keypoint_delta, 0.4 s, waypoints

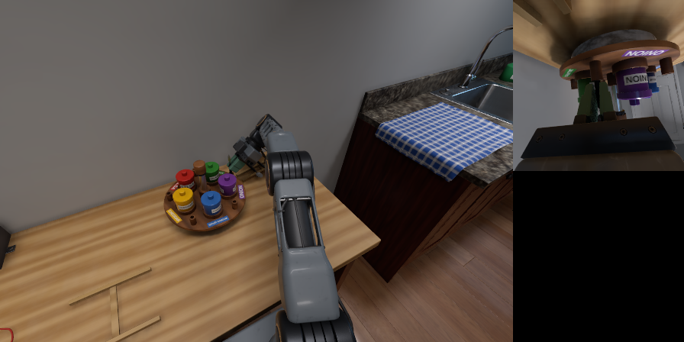R -84 554 650, -67 65 -35, 47 1 -88, 8. Base. Camera 661, 0 66 75, 100 0 0

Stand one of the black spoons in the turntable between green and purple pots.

R500502500488500522512500478 B500500500
